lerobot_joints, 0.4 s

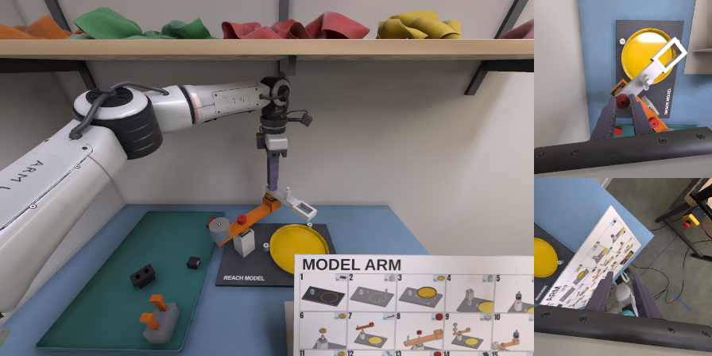R joints 142 64 -108 115 -57 108 -87, 334 -299 323, 0 0 -100, -65 -76 1, 40. L joints 109 17 -107 53 -69 93 151, 596 161 218, 0 0 -100, -89 -46 0, 25. Torso joints 339. Base. Camera 155 29 530, 80 27 -54, 32 -95 0
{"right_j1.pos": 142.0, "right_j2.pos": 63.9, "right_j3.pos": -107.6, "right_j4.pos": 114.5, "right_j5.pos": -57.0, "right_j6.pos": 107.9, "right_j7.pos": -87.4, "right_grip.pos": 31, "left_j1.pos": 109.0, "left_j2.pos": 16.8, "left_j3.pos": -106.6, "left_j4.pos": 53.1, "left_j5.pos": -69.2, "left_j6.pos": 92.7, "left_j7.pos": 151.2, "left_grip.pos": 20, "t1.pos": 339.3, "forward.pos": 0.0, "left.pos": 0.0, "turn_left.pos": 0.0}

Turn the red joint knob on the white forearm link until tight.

{"right_j1.pos": 142.1, "right_j2.pos": 63.9, "right_j3.pos": -107.6, "right_j4.pos": 114.6, "right_j5.pos": -57.0, "right_j6.pos": 107.9, "right_j7.pos": -87.4, "right_grip.pos": 32, "left_j1.pos": 107.2, "left_j2.pos": 17.5, "left_j3.pos": -102.3, "left_j4.pos": 53.2, "left_j5.pos": -72.7, "left_j6.pos": 94.3, "left_j7.pos": 101.2, "left_grip.pos": 15, "t1.pos": 339.4, "forward.pos": 0.0, "left.pos": 0.0, "turn_left.pos": 0.0}
